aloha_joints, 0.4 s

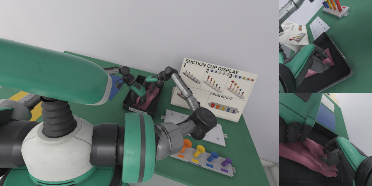R joints 78 67 -60 87 107 -67 -45, 574 -315 21, 1 3 -100, 54 84 3, 17, tips 15 29 124, 21 62 125, 4 60 125, -13 60 122, -28 61 109. L joints 101 -8 -90 62 116 -62 -50, 450 -239 23, 0 -2 -100, 39 92 -2, 16, tips 15 -30 124, 21 -62 125, 4 -59 125, -12 -57 122, -27 -62 110. Torso joints 161. Base. Camera -119 -159 619, 74 -11 -67, -4 -99 11
[1.768, -0.132, -1.563, 1.086, 2.019, -1.088, -0.879, 0.17, 0.015, -0.030, 0.124, 0.021, -0.062, 0.125, 0.004, -0.059, 0.125, -0.012, -0.057, 0.122, -0.027, -0.062, 0.110, 1.361, 1.177, -1.044, 1.518, 1.860, -1.167, -0.781, 0.17, 0.015, 0.029, 0.124, 0.021, 0.062, 0.125, 0.004, 0.060, 0.125, -0.013, 0.060, 0.122, -0.028, 0.061, 0.109, 0.161, 0.000, 0.000, 0.000]

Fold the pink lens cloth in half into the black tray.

[1.768, -0.132, -1.563, 1.086, 2.018, -1.088, -0.879, 0.02, 0.015, -0.036, 0.124, 0.021, -0.054, 0.125, 0.004, -0.051, 0.125, -0.012, -0.048, 0.122, -0.028, -0.052, 0.110, 1.361, 1.177, -1.044, 1.518, 1.860, -1.167, -0.781, 0.03, 0.015, 0.036, 0.124, 0.021, 0.054, 0.125, 0.004, 0.052, 0.125, -0.013, 0.052, 0.122, -0.028, 0.053, 0.109, 0.161, 0.000, 0.000, 0.000]
